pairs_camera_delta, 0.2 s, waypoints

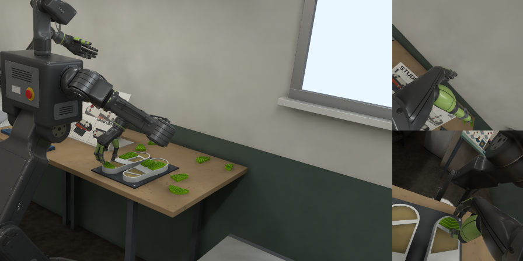R -375 123 1776, -9 95 30, -77 12 -62, 33, tips 15 23 124, 24 70 125, 6 71 125, -10 40 65, -22 39 59. L -522 -419 2107, 96 28 -7, -3 -14 -99, 96, tips 15 12 123, 21 -106 124, 4 -106 125, -13 -107 122, -28 -104 102. Base. Camera 1545, 9 -95 -30

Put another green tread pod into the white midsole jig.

R: position x=+3 y=+0 z=+1 rotation rx=+0.3 ry=-0.1 rz=+0.3 grip=-7 thumb thumb_x=+0 thumb_y=+3 thumb_z=+0 index index_x=+0 index_y=-5 index_z=+0 middle middle_x=+0 middle_y=-4 middle_z=+0 ring ring_x=+0 ring_y=+0 ring_z=+0 little little_x=+1 little_y=+0 little_z=+0 | L: position x=+0 y=+0 z=+0 rotation rx=+0.1 ry=+0.0 rz=+0.0 | base forward=+0 left=+0 turn_left=+0.0
